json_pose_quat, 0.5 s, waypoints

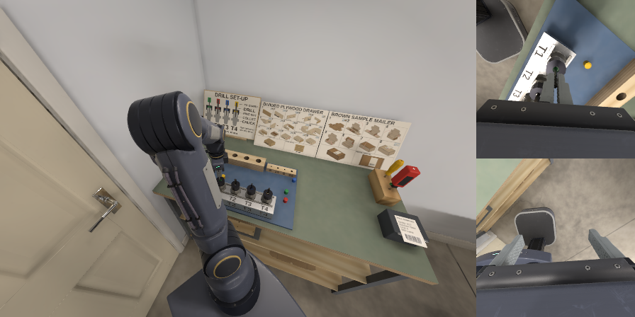R 391 -278 1197, 0 0 -100, 0 -100 0, 110. L 229 496 1031, 0 0 -100, 46 89 0, 5. Base. Head 54 45. Camera 20 66 1597, 42 57 -71, 80 -59 0
{"right": {"position": [0.391, -0.278, 1.197], "rotation": [0.000, -1.000, 0.000, 0.001], "gripper": 0.110}, "left": {"position": [0.229, 0.496, 1.031], "rotation": [0.000, 0.235, 0.972, 0.001], "gripper": 0.005}, "base": [0.000, 0.000, 0.000], "head": [0.934, 0.784]}

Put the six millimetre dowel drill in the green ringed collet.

{"right": {"rotation": [0.001, -1.000, 0.001, 0.002]}, "left": {"position": [0.228, 0.496, 1.020], "gripper": 0.000}, "base": [0.000, 0.000, -0.001], "head": [0.932, 0.783]}
